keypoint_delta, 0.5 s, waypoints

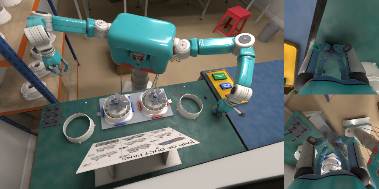R -402 590 508, 0 100 0, 93 0 37, 29, tips 0 -21 123, 21 0 123, 0 21 123, -21 0 123. L 515 749 370, 0 100 -1, -10 -1 -99, 12, tips 0 12 123, 13 0 123, 0 -13 123, -12 0 123. Base. Camera 764, 5 84 54, 100 -6 0

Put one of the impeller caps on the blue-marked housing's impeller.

R500500500496500498504500501t500501500i500500500m500500500r500500500 L482472499501500513499500489t500479486i471500478m500529478r528500478 B500500500
